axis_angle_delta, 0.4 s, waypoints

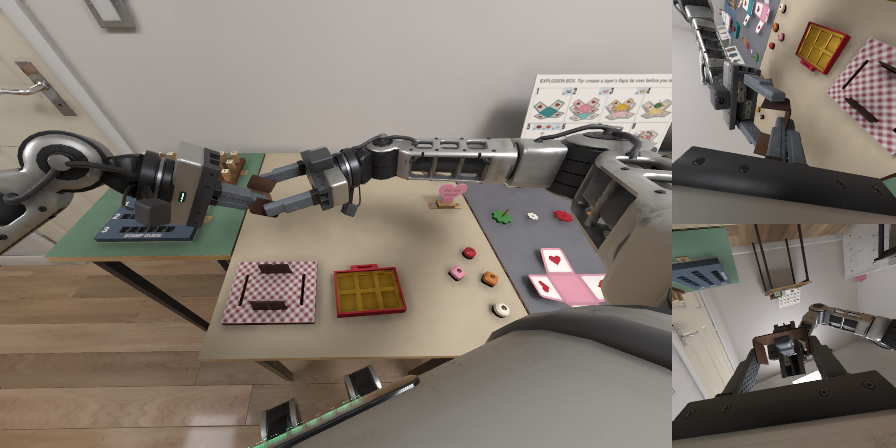R 411 -16 1013, -1 100 -9, -100 -1 1, 66. L 411 4 1000, 0 -82 -57, -1 57 -82, 1. Base. Head -20 50. Camera 112 -26 1266, 60 -22 -77, -34 -94 0

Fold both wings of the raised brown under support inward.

right position: 0.0 -0.1 1.4; rotation: 0.93 -0.37 0.04 0.5; gripper: 4.7
left position: 0.0 0.0 0.0; rotation: 0.79 -0.27 0.55 0.1; gripper: 0.0
base: 0.0 0.0 0.0
head: 0.2 0.0
